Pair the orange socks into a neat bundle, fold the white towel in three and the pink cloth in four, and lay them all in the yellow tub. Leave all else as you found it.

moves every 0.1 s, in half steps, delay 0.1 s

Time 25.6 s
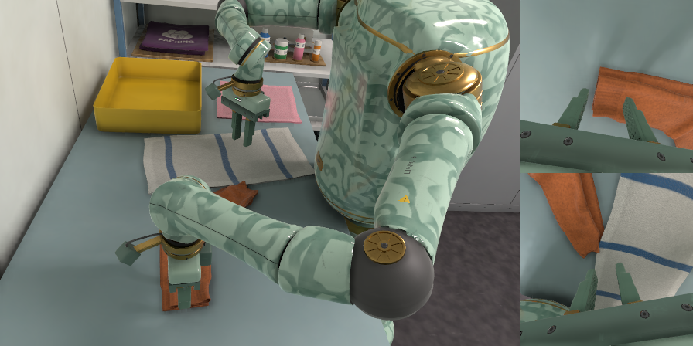C537 R502625452499600500428500570028e492569523 L484649360499600507480493598051e543576317

hold
L500500500
hold
L502514500
L508538501
L508546501
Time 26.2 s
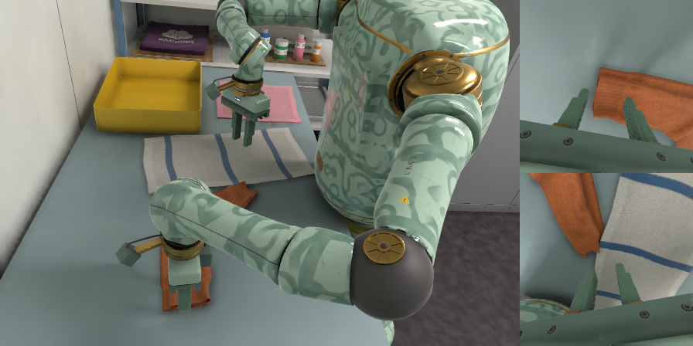C537 R502625452499600500428500570028e492569523 L484652360499600507480493598051e543577317

L504528501
L502510500
L502504500
L502506500
L502506500
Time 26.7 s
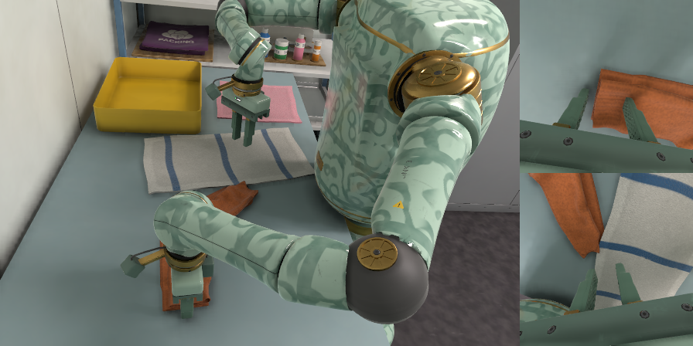C537 R502625452499600500428499570028e492569523 L485656360498600507480493598051e543579318

L502506500
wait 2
L501506504502500500490
L500506510504500501481
L499506514506500501500
L498506510504500501490
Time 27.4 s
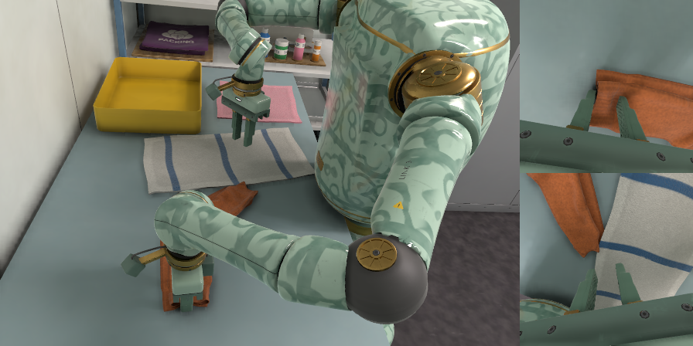C537 R502625452499600500428499570028e492569523 L485656361498600509479491597032e543579318

L497506514506500501500
L499506514508500501490
L499506514512500502500
L500506512514500503494
L499506514510500502494
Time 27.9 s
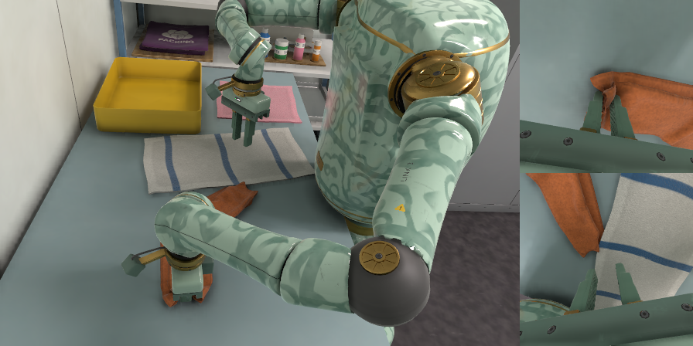C537 R502625452499600500428499570028e492569523 L484656364496598517480483596008e544580318

L499508514
L500508512502502498500
L501508506
L501502494498500500500
R500500500 L501496482494500499500
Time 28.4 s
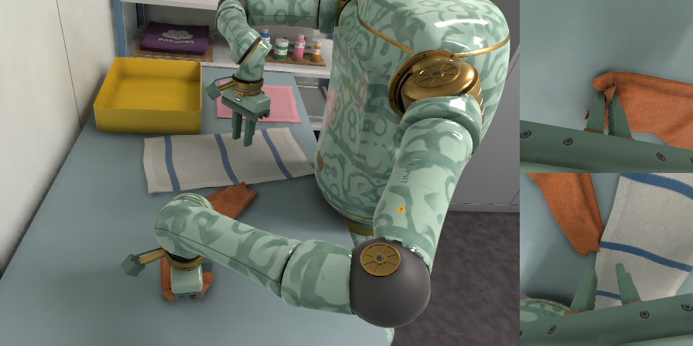C537 R502625452499600500428499570028e492569523 L484656365496598518480481596007e544580318

L499486463490500498500
L499476451488500498500
L500474455490500498500
L500480469493500497500
L499490486
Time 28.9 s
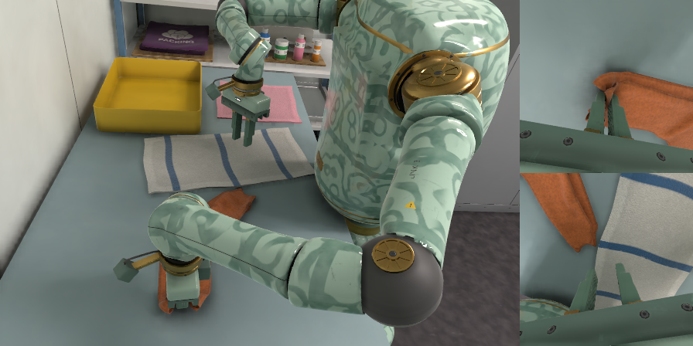C537 R502625452499600500428499570028e492569523 L483652355498599510480489597007e545577316

L501496496498500500500
hold
hold
hold
L501490514498502500500
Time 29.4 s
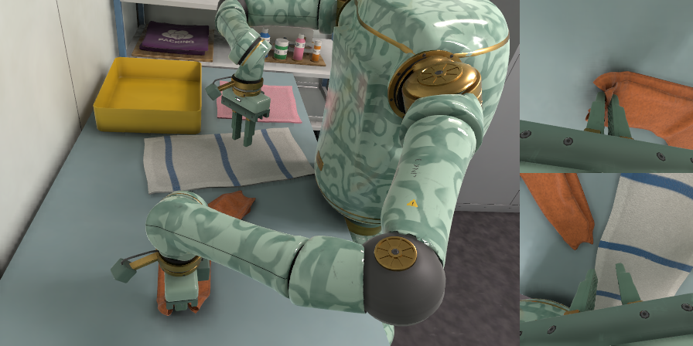C537 R502625452499600500428499570028e492569523 L483651355498600510480490597007e545576316

L504480533498506500500
L507464558496510501500
L508452579494514501500
L506450589490520498500
L505454594490524498500
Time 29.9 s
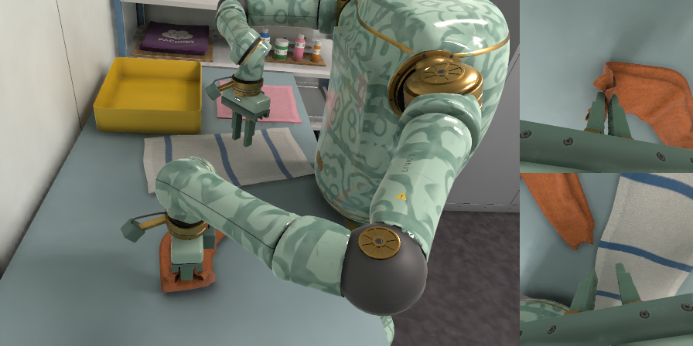C537 R502625452499600500428499570028e492569523 L485643368498600506488494599007e541575318

L504472596492526499500
L504490598494526499500
L504512596496528499500
L503530590498528500500
L506542576500524500500
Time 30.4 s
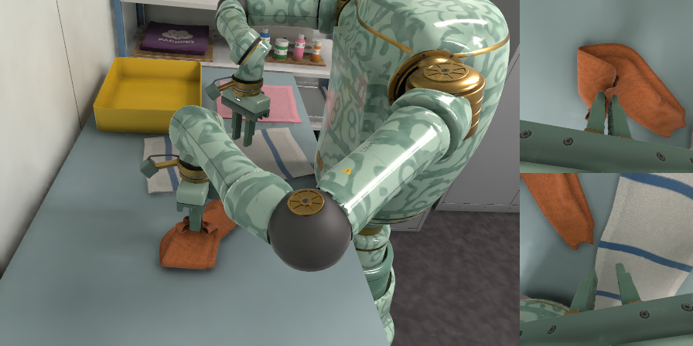C537 R502625452499600500428499570028e492569523 L485641395500600500515500599007e521577333

L507544562500520500500
L506536544500514500500
L505524529500508500538
L503512515502504500500
hold
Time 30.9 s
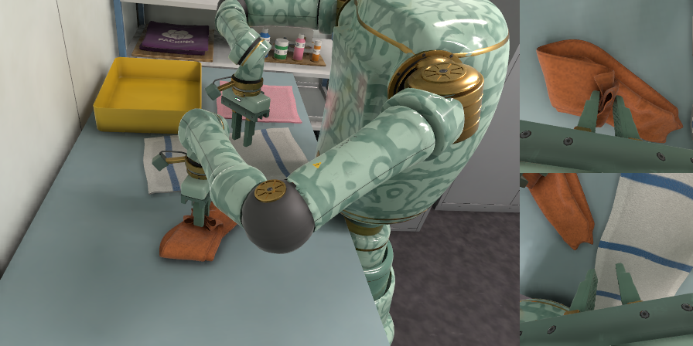C537 R502625452499600500428499570028e492569523 L487649406500600499526500597037e516582341

hold
L502498502
L501500514
L501500529
L502500541
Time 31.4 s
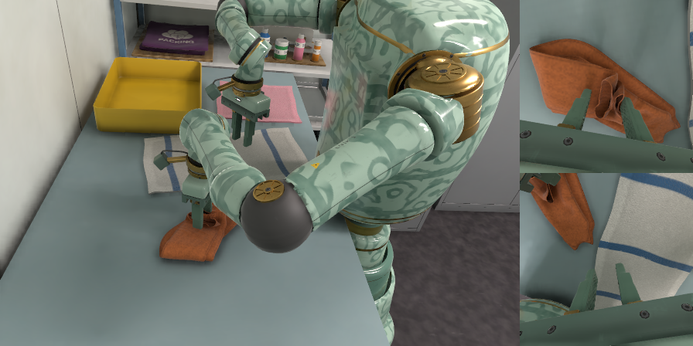C537 R502625452499600500428499570028e492569523 L487650408500600500526500597045e516582342

L502498545
L502498545
L501498537
L502500523
hold
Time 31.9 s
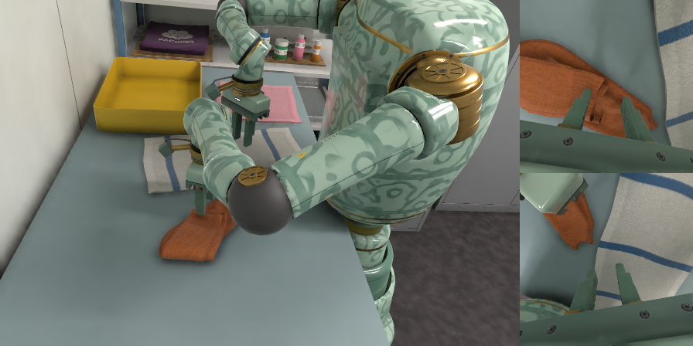C537 R502625452499600500428499570028e492569523 L487650419500600500526500597045e511584351

hold
hold
hold
L500490500
L500478500
L500464500
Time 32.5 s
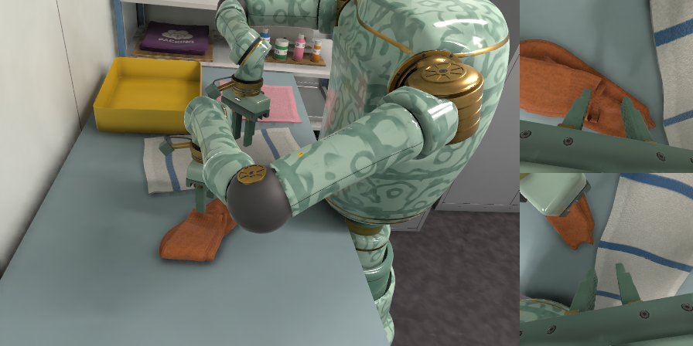C537 R502625452499600500428500570028e492569523 L487648419500600500526500597045e511583351

R502500502 L504456501498502500508
R499500514 L516466513498510502500
R498500530 L533484529498520502507
R496498552 L556498549495532503500
R495498568 L574504563493544505500
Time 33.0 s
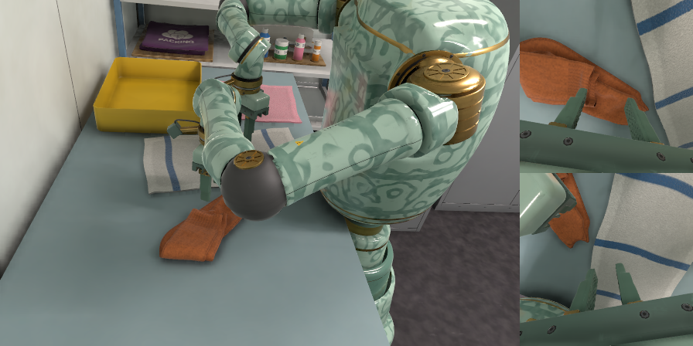C537 R502625458499600500428500570028e494569530 L493641424499600498539502592057e508579355

R496500577 L574518563493544503500
R496500575 L563532553494538501500
R496500556 L541536532496524501500
R497500536 L521530516498512500500
R499500516 L507518505500504500500
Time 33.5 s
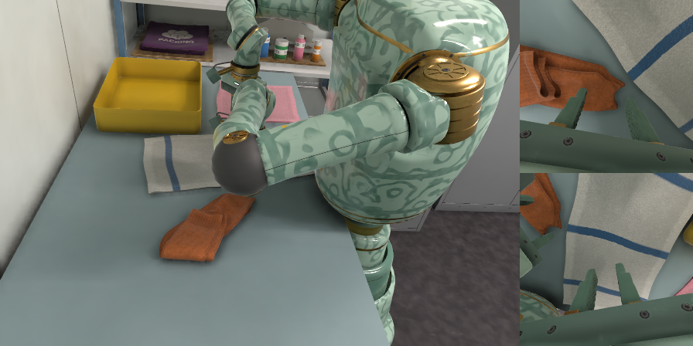C537 R501625473499600499428500570028e500567545 L507648435496600494562507578057e504581367

hold
R500498500
hold
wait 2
L502514498
L505540495
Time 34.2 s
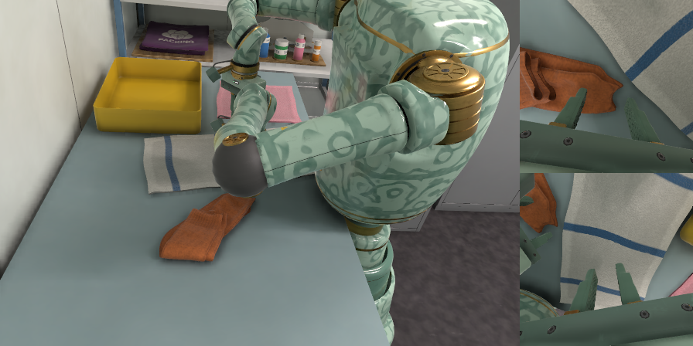C537 R501625475499600500428500570028e502567547 L507649436496600495563507577057e505583368

L505546493
L503528494
L500508498
L500506500
hold
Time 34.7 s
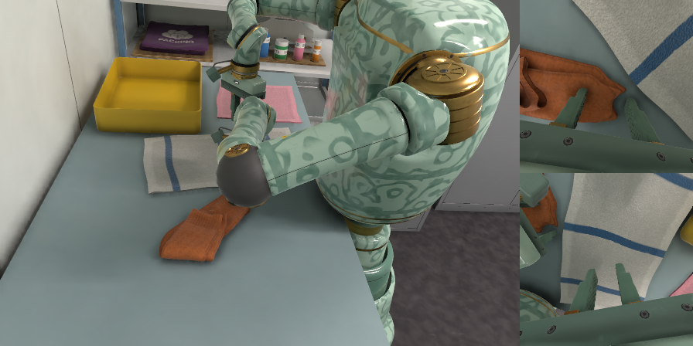C537 R501625475499600500428500570028e502567547 L508656435496600495563507577056e506587367

L500504498
hold
hold
L499504496498500502491
L495504493498500502482e495488503
L494502491495500503500
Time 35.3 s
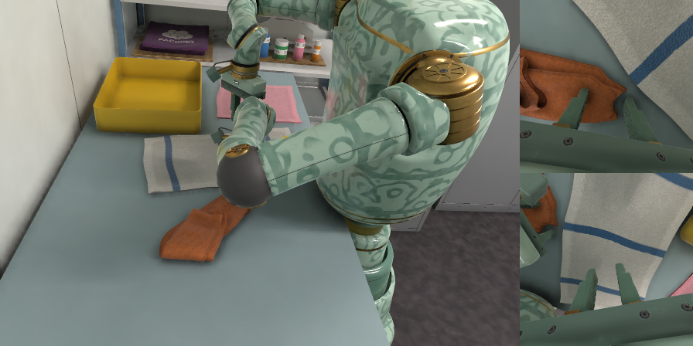C537 R501625475499600500428500570028e502567547 L508656434496600495563507577039e506586367

L492502488495500503490
L492502488495500503500
L492502490495500503490
L492502490493500505490
L494502491493500507491e492484513
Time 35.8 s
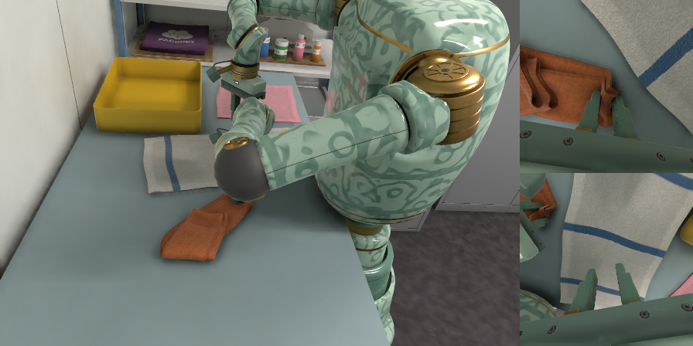C537 R501625475499600500428500570028e502567547 L506656432493599491563511577019e505584367

L492502490490500508490e489478516
L492502488490500508494e488478518
L494502491
L494504491
hold
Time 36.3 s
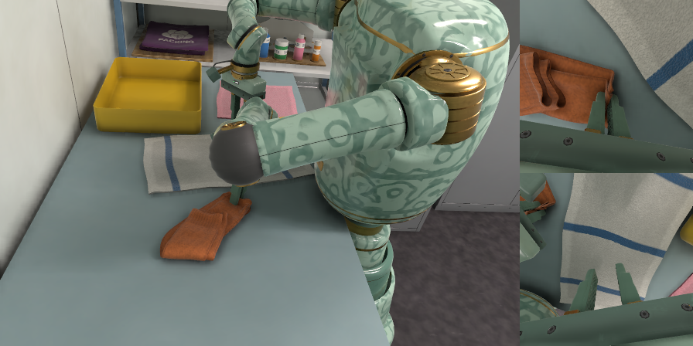C537 R501625475499600500428500570028e501567547 L504656430488598485563519576006e503579370

L495502493
L496490489502498498490
L493476480505494497500
L491454470509492494500
L491440464512490490500
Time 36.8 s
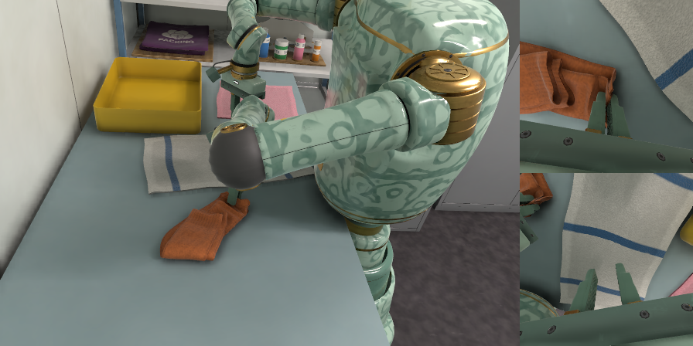C537 R501625475499600500428500570028e501567547 L503651426491599488560515578005e504577363

L490444468512492492500
L492462476507494493500
L496480489
L501492496502498498500
hold
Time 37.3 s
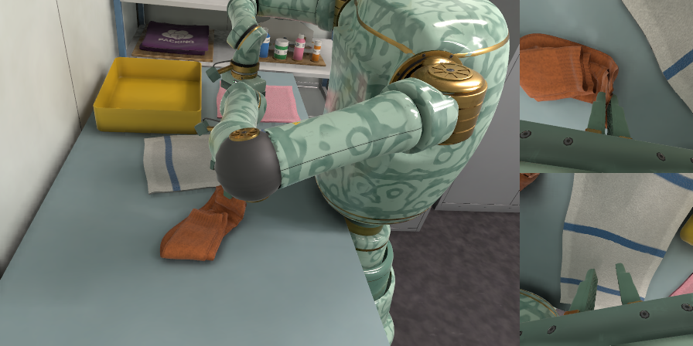C537 R501625475499600500428500570028e501567547 L501643421496600494558507581005e506572354

hold
hold
L500500502
L497496493500498500500
L492488480502494498500
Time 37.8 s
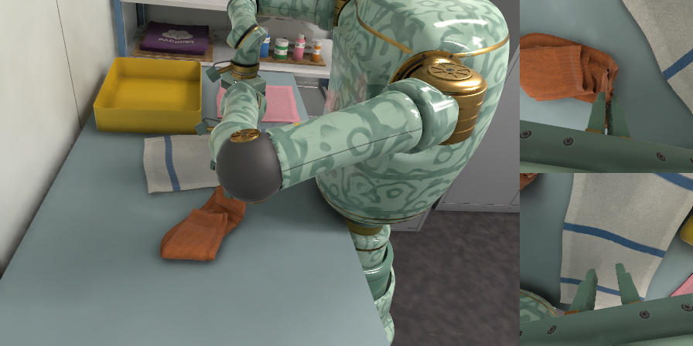C537 R501625475499600500428500570028e501567547 L501643421496600495557507582005e507572353

L481478460505488497500
L471468438507482495500
L464468422507476497500
L461480413505472497500
L461496413503470496500
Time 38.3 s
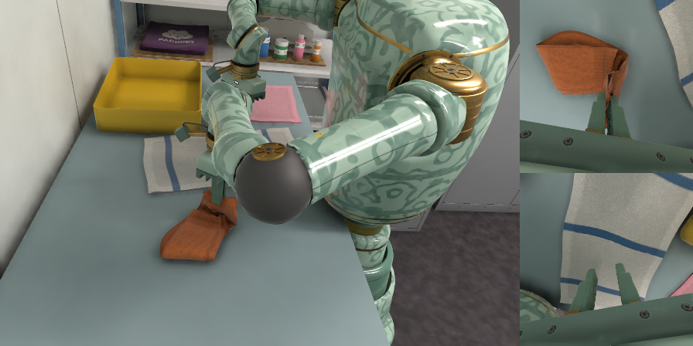C537 R501625474499600500428500570028e501567547 L494637407499600499545502590005e513569341

L463512416502470498500
L467526425500474500500
L474534434500478500500
L481534450500484500500
L488528465500488502500
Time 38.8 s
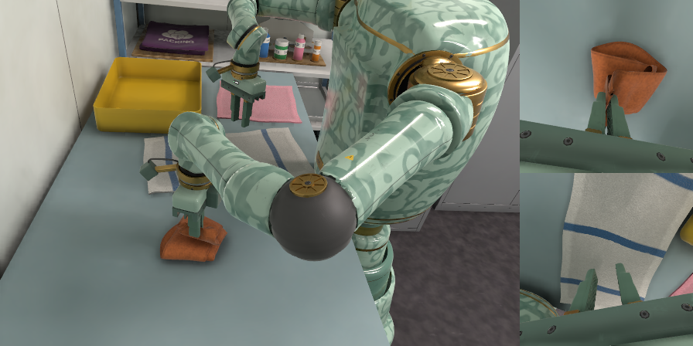C537 R501625475499600500428500570028e501567547 L485643386501600501522499598005e525570328

L494516479498492502539
L500506492
hold
hold
L497500493
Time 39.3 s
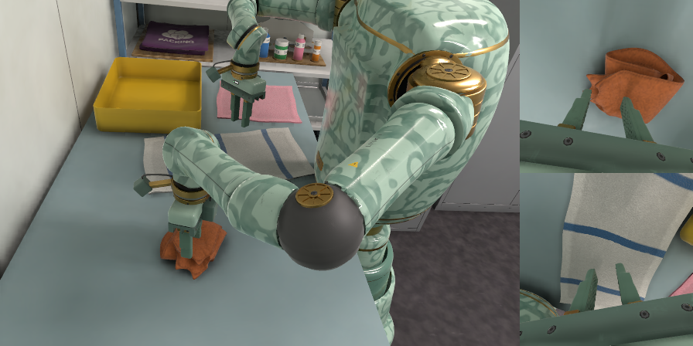C537 R501625475499600500428500570028e501567547 L484645383500600500518500598044e526571327

L490500480
L484498464
L480498456
L480498456
L481498460
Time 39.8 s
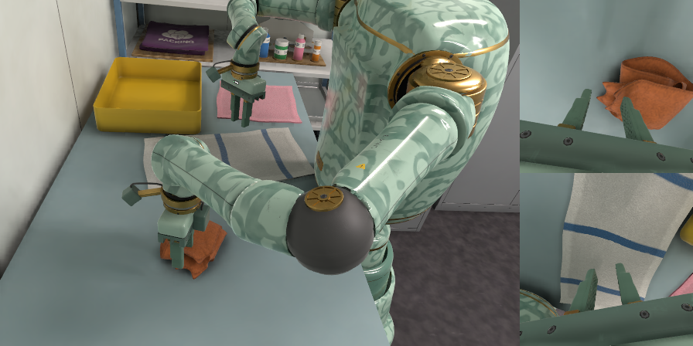C537 R501625474499600500428500570028e501567547 L480645375500600500518500598044e528571325

L487498471
L494500487
hold
hold
hold
hold
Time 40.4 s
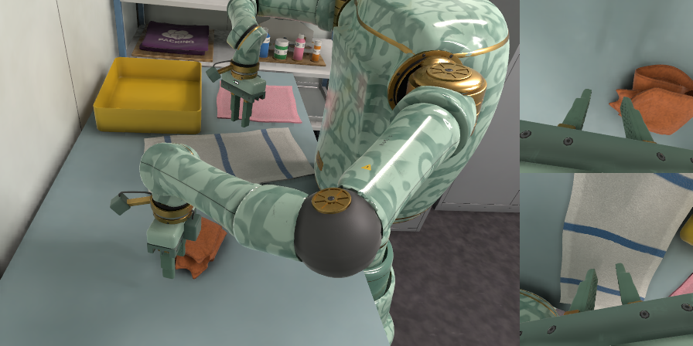C537 R501625475499600500428500570028e501567547 L478645371500600499518501598044e529570324

L502490500
L502478500
L500464500
R500500500500500500503 L500456502500502500493
R487500502500512500500 L495464515500508500500
R473502505500526500500 L487480534500516498496
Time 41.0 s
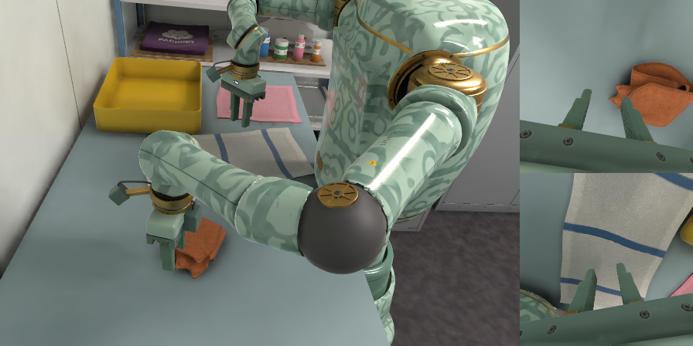C537 R501625475499600500428500570031e501567547 L478639371500600499519501598037e530567323

R451508509500546498500 L474492560500528498500
R435516512500562498500 L466496581500540498500
R426518515502570498500 L462500593500546498500
R424518514502572498500 L462504595502546498500
R424518512500572500500 L462506595502546500500
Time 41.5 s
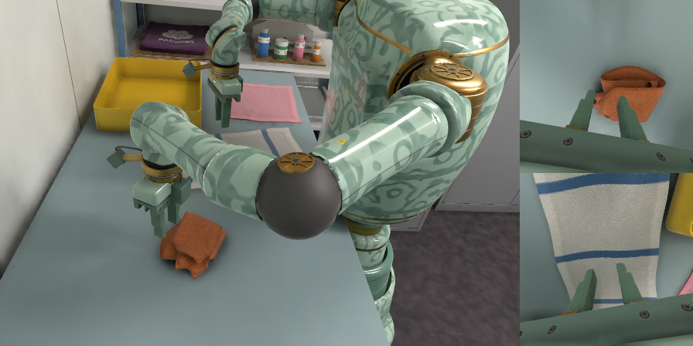C537 R487628477501600500464500593032e502570547 L471636387501600500545500589033e518566335

R422520512500574500500 L462508597502546500500
R422520512502574500500 L462508597502546498500
R422520512502574500500 L462508597502546498500
R422520512502572500500 L462506595502548500500
R424522514502572500500 L462508595502546500500
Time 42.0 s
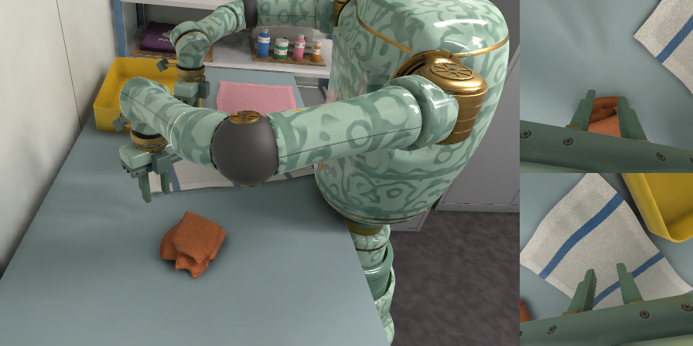C537 R465633481502600500536499593032e501576542 L460639415503600500580497560033e502567363

R424520512502572500500 L465514587502542500500
R424520512502574500500 L470524574502536500500
R425522510502572500500 L478538553502526500500
R431530509504566501500 L486550534502518500500
R446544508504552501500 L493546517502510502500
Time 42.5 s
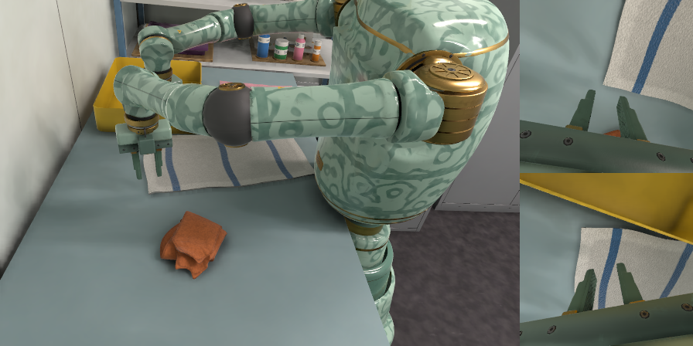C537 R445639485503600500585498552031e497580531 L452646434504600501595496531033e500572386

R460556505502538500500 L496532509500504502500
R473550503500524500500 L499516504
R486538501500514502500
R492518500 L500500498
hold
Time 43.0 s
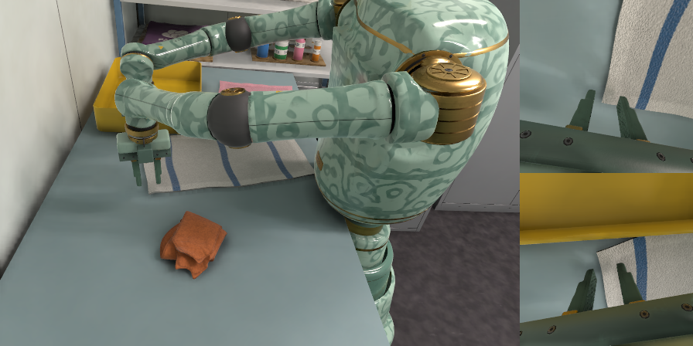C537 R437651486503600500596497527031e496586523 L451652436504600500596496528033e501575389

hold
hold
hold
R502502500 L502502500
R499518508 L503516505
R497532518 L505532507500502500500
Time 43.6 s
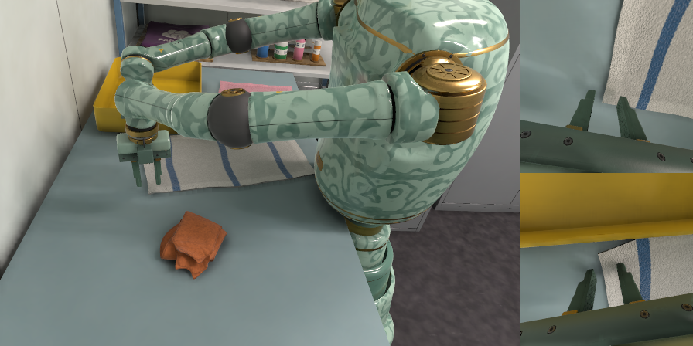C537 R437652487503600500596497528031e497586523 L451653436503600501596497528033e501576389

R497528514 L505528505
R499514506 L504514501
R499512506502500500500 L500506502
R499510506 L498508502
R499508506
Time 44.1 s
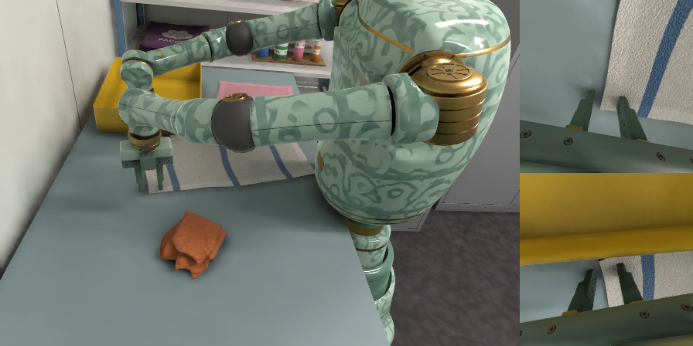C537 R436654488503600500596497527032e497587522 L452657436504600501596496527034e502578391

R499506506
hold
hold
R503506507502500500492 L504504503500500500490
R509506508502500498482 L509504504500500498480
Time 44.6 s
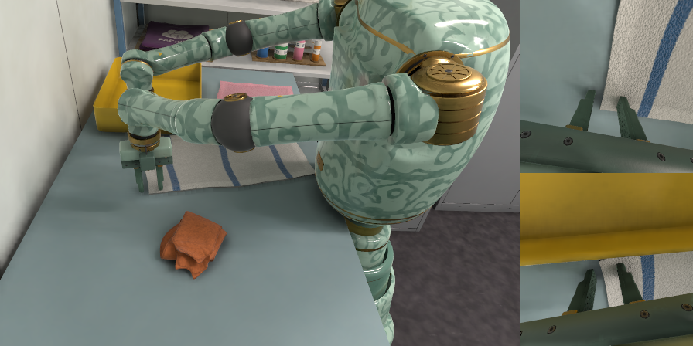C537 R437654488504600501596496527025e497587523 L453657436504600501596496527026e501578391

R511506508 L509504504500500498500
R511508506501500496493 L511506504501498496492
R515506507503500494493 L515506505503500494492
R515508507503500494495 L517508505
R511508506501500496495 L514506503501500496500
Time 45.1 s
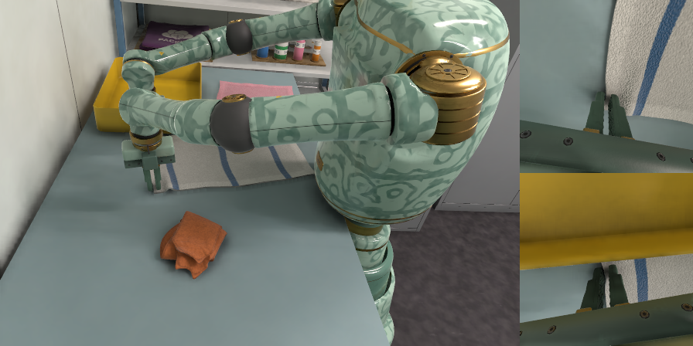C537 R439654489506600502596494527006e497587524 L455657437507600502596493527008e501578390

R511508506 L510504502
R517496509 L515490505
R526480513502500498500 L525472507
R537454519 L539444511
R546434517 L546424515500500498495
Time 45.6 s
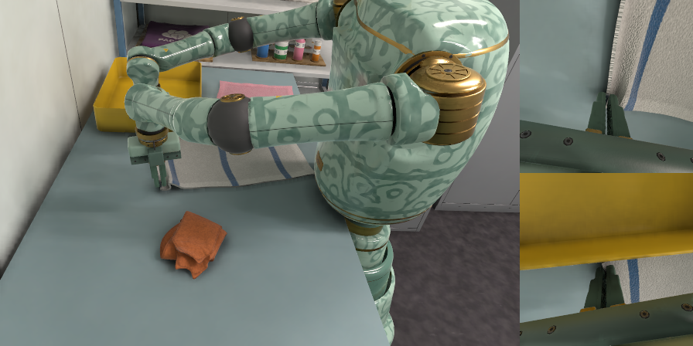C537 R444650491507600502596493527003e499585531 L460651439508600502596492527005e500575385

R544436516 L544428512
R532456512 L533450510
R517478505 L515474505
R506492501
hold
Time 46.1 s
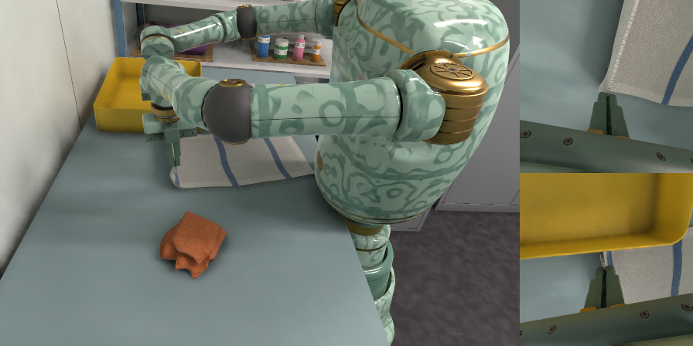C537 R450640493507600502596493527003e501581540 L466640441509600503596491527003e499568380

R502498500500500498500
hold
L502500500
R500500500
hold
R509494504502500500500 L510494502
R525486509 L525486507
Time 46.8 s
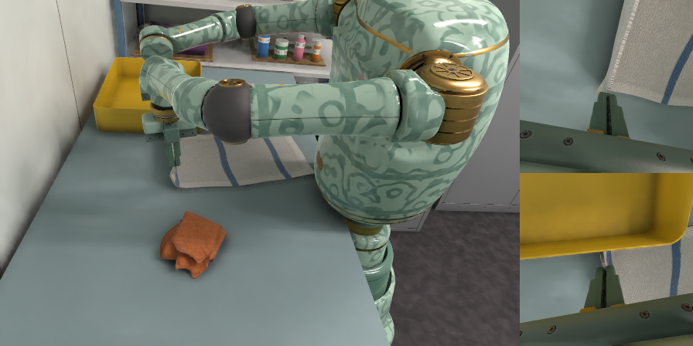C537 R451640493508600502596492527003e501580540 L466640441509600503596491527003e499568380

R548474517 L548474515
R573462524500500498500 L573462524500500498500
R590464531501500496500 L590464529501500496500
R599478535503500494500 L600480531501500494500
R601504535503500493500 L600506531501500492500
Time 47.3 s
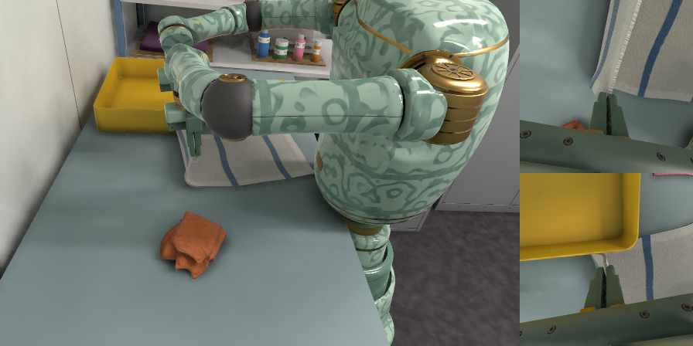C537 R467633499509600503596491527003e509577554 L483633447510599503596490527003e499564377

R600528533504500491500 L598530531502500490500
R592542529502500488500 L592546529502500488500e506554513
R584550528502500488500 L582552528504500491500
R571554523504500491500 L569554523503500493500
R559556519503500493500 L558558519503500494500
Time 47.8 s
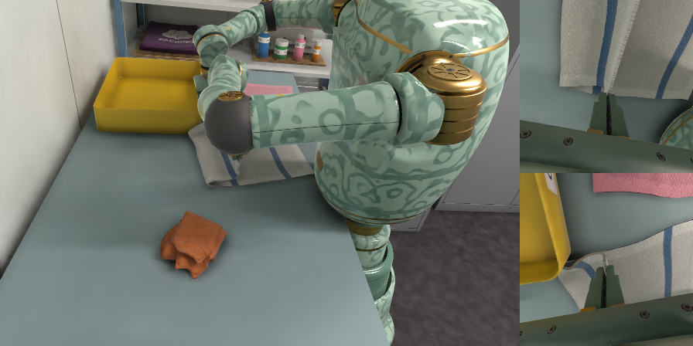C537 R490642506517598505595483527003e521581564 L506642454517598505595482527003e501576381

R546548515 L546550515501500494500
R533534510501500496500 L533538510501500496500
R519520506500500498521 L519522506500500498521
R509508504
hold
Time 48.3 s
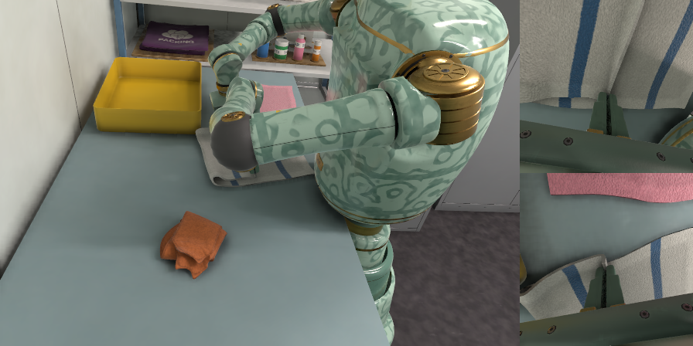C537 R499652509520598506594479527009e525584566 L515652457521598506594479527014e502583383

hold
R508500501 L508498501
R519500506 L521500506
R531498510 L531500510
R535498511 L535500511
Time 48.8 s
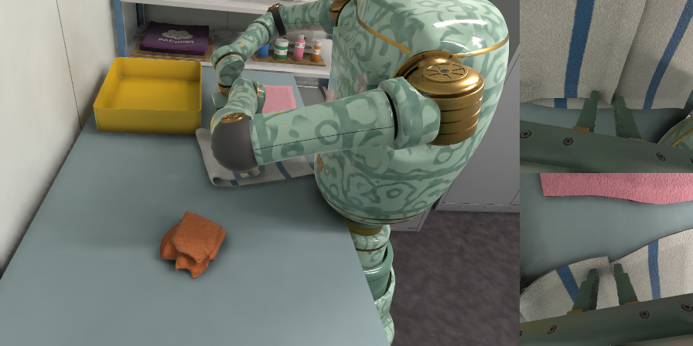C537 R502652510520598507594479527024e528584568 L518652458521598506594478527024e503584384

R527498507 L527498509
hold
R504500501 L504500501
hold
hold
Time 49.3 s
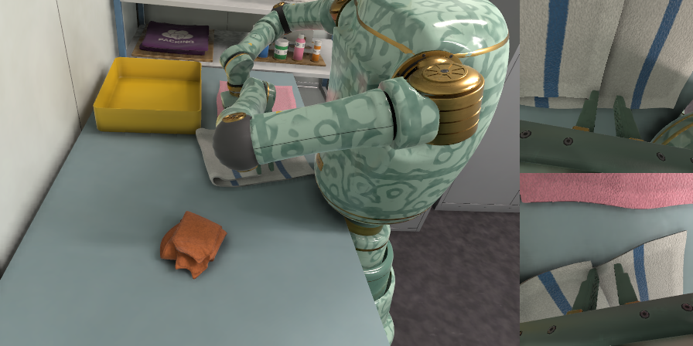C537 R506652511520598507594479527024e530583570 L522652460521598506594478527024e503584386

L500498500
R500498500
R500490500 L500490500
R500478502 L500478500
R500464502 L500464500
R500454502 L502454498
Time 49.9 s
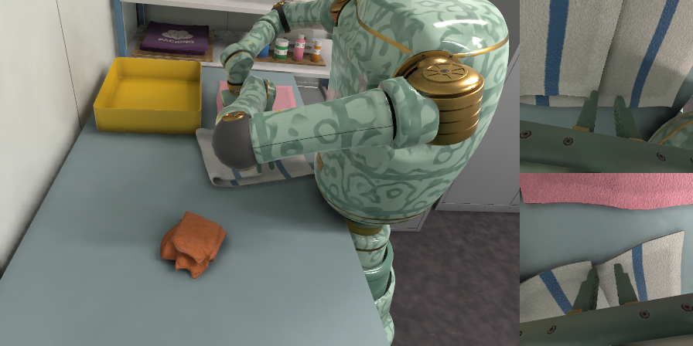C537 R506649512520598507594479527024e530581570 L522649460521598506594478527024e502582385

R500452502 L502454498
R502452500 L500452500
R502440500 L502440500
R500428502 L502428500
R500440502 L502440500
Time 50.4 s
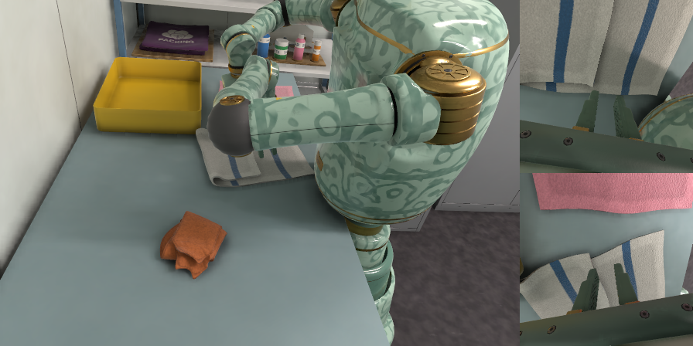C537 R506635512520598506594479526024e530575572 L522635460521598506594479527024e500573385

R500462500 L500462500
R500482500 L500482500
hold
hold
hold
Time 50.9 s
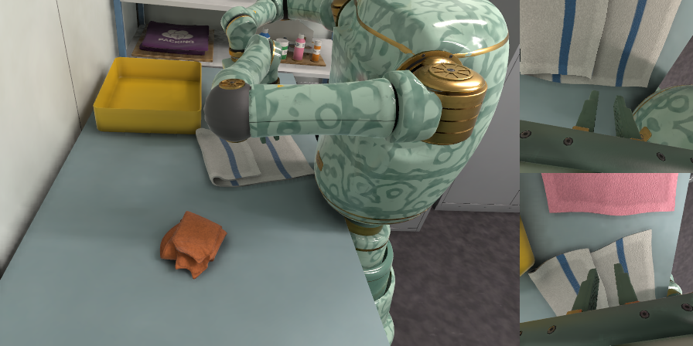C537 R506628512520598506594479526024e529573572 L522628460521598506594478527024e499570385

B497499500
B488496500
L504498501 B474492500
B461488500
B453485500
B449484501
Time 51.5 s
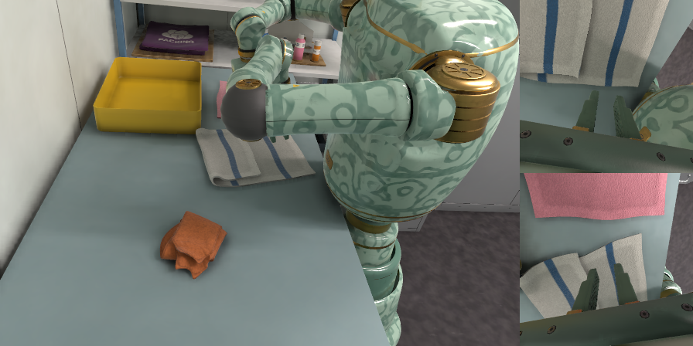C537 R515628516520598506594479526024e538573576 L531628463521598506594478527024e509570389

B450485501
B454486501
B463489500
B475493500
hold
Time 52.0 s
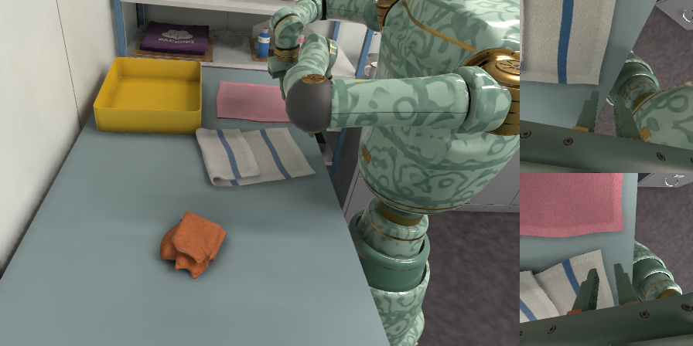C537 R539628525520598506594479527024e562573585 L556628473520598506594479527024e532570398

hold
R496500497
hold
L504498501
hold
